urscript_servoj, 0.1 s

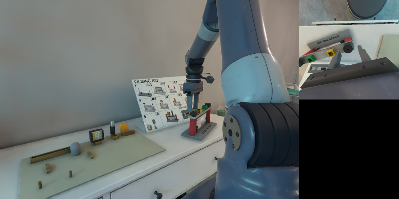R joints 35 33 84 0 63 130, 434 -267 1062, 0 0 -100, -26 97 0, 55. Torso joints 585. Base. Camera -45 331 1263, 79 -58 -21, -59 -80 -1
servoj([0.6183, 0.5708, 1.4612, -0.0048, 1.1078, 2.2640])
rq_move(129)
set_torso([0.585])
set_base([0.000, 0.000, 0.0000])

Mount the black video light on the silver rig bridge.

servoj([0.5689, 0.5468, 1.4524, -0.0047, 1.1409, 2.1911])
rq_move(84)
